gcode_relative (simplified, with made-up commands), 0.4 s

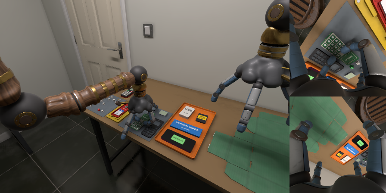R 623 -267 1045, 0 0 -100, 0 100 0, 195, tips 0 -110 179, 109 0 179, 0 109 179, -109 0 179. L 546 153 814, 0 0 -100, -4 100 0, 28, tips 0 26 163, 146 0 158, 0 -22 163, -146 0 158. Base. Camera 105 -255 1358, 64 55 -53, 63 -78 -5

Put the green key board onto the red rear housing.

T2 G91 G1 X1.2 Y7.9 Z27.0 A-0.1 B-0.8 C-0.5 S52.1
T2 M100 (thumb) 0.0 11.5 3.0
T2 M100 (middle) 0.0 -10.9 2.8
